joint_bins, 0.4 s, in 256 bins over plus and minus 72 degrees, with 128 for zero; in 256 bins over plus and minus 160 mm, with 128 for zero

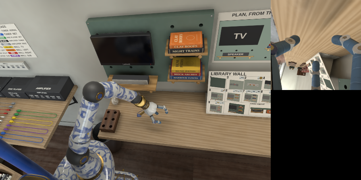R joints 31 34 0 113 -67 25 37, 452 -349 119, 11 -51 -85, 98 -9 18, 72, tips 0 -44 147, 38 22 147, -38 22 147. Torso joints 484. Base. Camera -260 -520 1186, 63 26 -73, 20 -96 -18

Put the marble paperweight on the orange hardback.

101 128 131 136 130 162 152 129 128 128 128 128 128 128 128 128 128 129 128 128 128
